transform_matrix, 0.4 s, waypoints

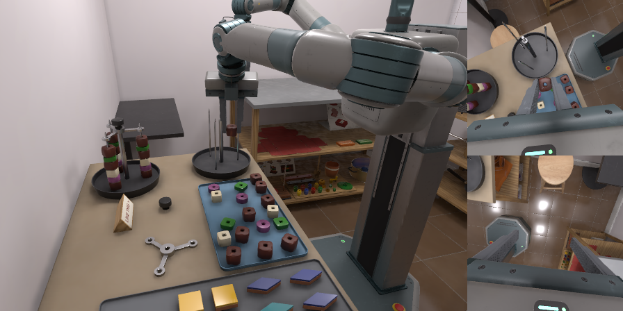R 408 -444 237, 0 0 -100, 0 -100 0, 128. L 577 54 185, -8 -31 -95, -96 26 0, 30. Base. Camera 775 837 496, -23 -87 -44, -97 25 1
right matrix: 1.000 0.000 -0.003 0.408 0.000 -1.000 0.002 -0.444 -0.003 -0.002 -1.000 0.237; gripper: 0.128
left matrix: -0.251 -0.965 -0.081 0.577 -0.914 0.263 -0.310 0.054 0.320 -0.004 -0.947 0.185; gripper: 0.030
base: 0.000 0.000 0.000

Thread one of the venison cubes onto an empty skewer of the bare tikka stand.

right matrix: 1.000 0.000 -0.002 0.408 0.000 -1.000 0.003 -0.444 -0.002 -0.003 -1.000 0.237
left matrix: -0.011 -1.000 0.001 0.535 -0.945 0.010 -0.326 -0.042 0.326 -0.004 -0.945 0.220; gripper: 0.027
